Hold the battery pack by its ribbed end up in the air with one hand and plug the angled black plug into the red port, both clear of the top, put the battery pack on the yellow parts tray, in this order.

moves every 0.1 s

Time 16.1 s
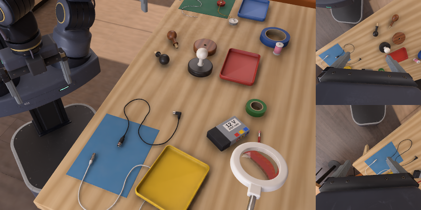C548 R431627375500600500583500556110e359562403 L503609445500600500583500556110e451561502

R499499500500500500495 L499499500500500500495
R503501501502499499500 L500504496500502500500
R509504502507497496485 L501513490500505500485
R517508504512495493500 L504524481500508500500
R524511505516494491481 L506532472500511500487
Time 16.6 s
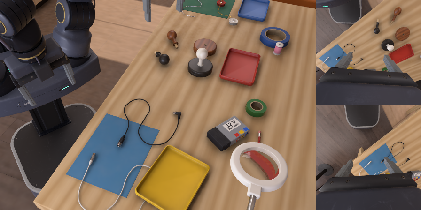C548 R437630376506599513579487560088e361564400 L504617438500600500587500548088e453561499

R527511505518493489500 L507537468500513500500
R528512506519492488490 L507539467500514499490
R528511506519493487500 L507538468499514499500
R529510506519493487491 L507539468499515500491
R528510505518494486500 L507538468500514500500
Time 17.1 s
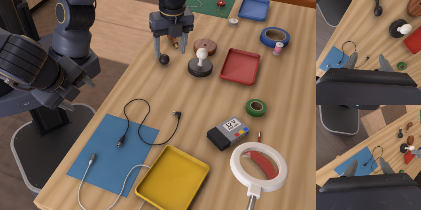C548 R453636379523585548564450558066e370573387 L509638421499600500597501524065e463565485

R528510506518494486490 L508538467500514499490
R527509505517494486500 L507538468499514499500
R528509505517495485491 L507538468499514500490
R527509504517496484500 L507537469499513500500
R527509504517496484495 L507539468500514499495
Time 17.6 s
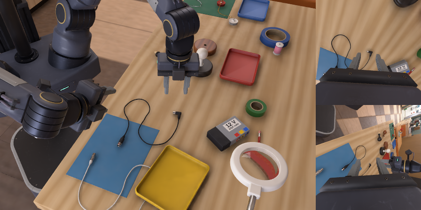C548 R469641381536556575540418542042e378590373 L514660403500600500600500498040e475574468

R523507503515496486500 L506533472500512499500
R517505502511497489500 L505525479499509500500
R510502502507499493500 L503514488499505500500
L500505496
hold
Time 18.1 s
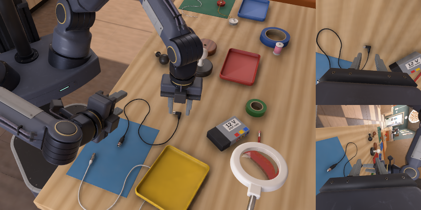C548 R476643382540539583527409530042e384602367 L516670395500600500599500486040e480582458

R499499501
hold
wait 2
R498499501 L499498500
hold
L498498501
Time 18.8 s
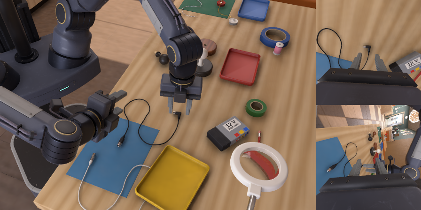C548 R476643382540539583527409530042e384602367 L516669395500600500599500486040e480582459

hold
hold
R499499501 L500504500500501500494
L500510500500501500487
L500516500500501499500
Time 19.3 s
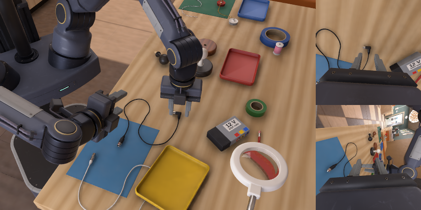C548 R476643382540539583527409530042e384602367 L516672395500600500599500485029e480583458

L500518500500501499489
L499514501500501500500
L499507501
L499502501
hold
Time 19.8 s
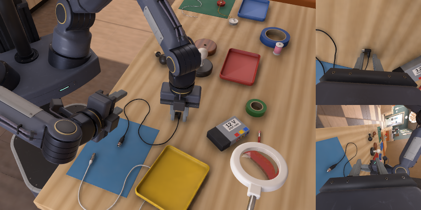C548 R476643382540539583527409530042e384602367 L516678395500600500599500484025e482585457

hold
L499499500500500500474
hold
hold
hold
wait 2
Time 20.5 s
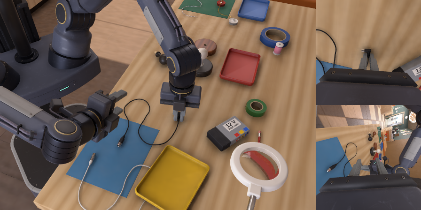C548 R476643382540539583527409530042e384602367 L516678395500600500599500484008e482585457

R499499501500500500497 L499497500
R501500501501500499497 L499489501
R503501501503499497500 L497478501500503500500
R506501502504499495497 L491469500499514500500
R508502502505499494494 L485466500499526501500
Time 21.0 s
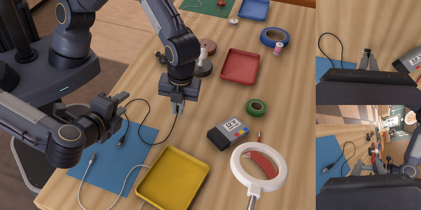C548 R478644382541534585522406526033e385605367 L514668394500600499595500470008e480582459

R509502502506499494500 L481472501499534501500
R509503502506500495497 L479482501499537501500
R509503502506500494500 L478486501498539501500
R509502502506500494500 L478486501498539501500
R510502503506499494500 L478487501498538500500
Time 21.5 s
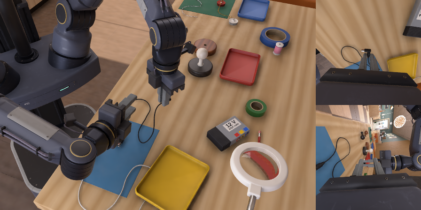C548 R484646383543519588512402516030e389615365 L503658395497600497552499415008e478577466

R510502504506499494495 L478487501497539500500
R509502506505500495500 L479487501497539500500
R509502508504500495500 L479486501497539500500
R508502510503500497500 L478486501497538500500
R507501511 L478487501497538500500
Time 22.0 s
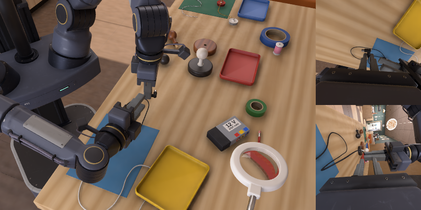C548 R489647387543509590504400508025e394623366 L491651395494600495482494402008e476574472

R504500510 L482490501498530499500
R502500507500500499500 L488492500498521499500
L493495500499512500500
R500500502500501500497
R500500502500501501497
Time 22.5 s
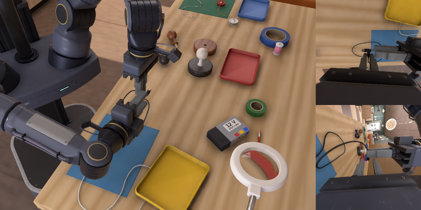C548 R490648389543508590503400507025e395623367 L487649395493600494456492411008e476574474

R499499501
hold
hold
hold
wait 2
R500500503500499499500
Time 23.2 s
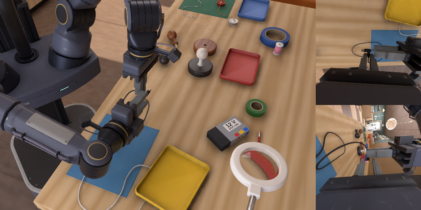C548 R490648389543508590504400507023e395623367 L487649395493600494456492411008e476574474

R502501506500499498500
R504501509
R505500510
R504500510
R502500507
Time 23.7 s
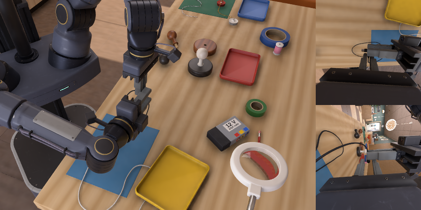C548 R493648394543508590502400507023e397624368 L487649395493600494456492410008e476574474

R500499504
hold
hold
R499499500500500500477
hold
hold
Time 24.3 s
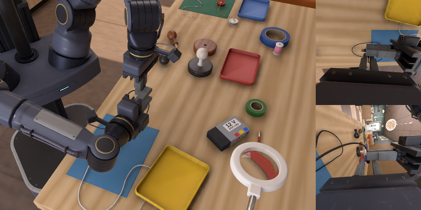C548 R493648394543508590502400507015e397623368 L487649395493600494456492410008e476574474

hold
hold
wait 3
L499499500499500500512
hold
R498499501
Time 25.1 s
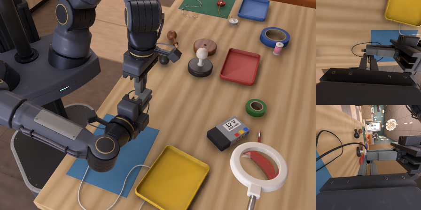C548 R493648394543508590503400507009e397623368 L487649395493600494456491411008e476574474

hold
hold
hold
hold
hold
hold
